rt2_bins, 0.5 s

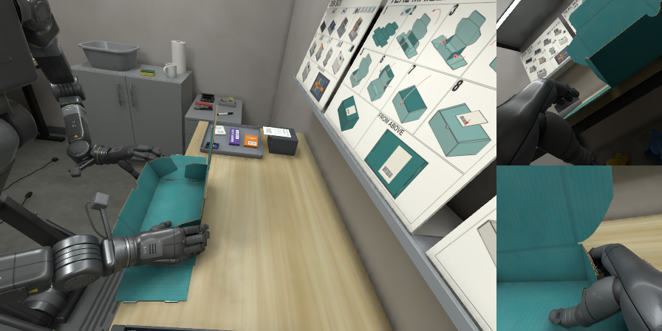R 496 -112 836, 25 78 -58, 96 -11 27, 82, tips 30 1 125, 21 100 125, 4 97 125, -12 94 121, -27 96 106. L 317 159 807, 81 3 -58, -58 -2 -81, 96, tips 15 12 123, 21 -105 125, 4 -106 126, -12 -107 122, -28 -105 102. Base. Camera 591 -503 1303, 7 83 -55, 99 0 13

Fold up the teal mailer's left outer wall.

0 128 128 128 128 128 128 25 128 128 128 128 128 128 128 128 128 128 128 128 128 128 128 136 124 87 130 107 132 0 128 128 128 128 128 128 128 128 128 128 128 128 128 128 128 128 128 128
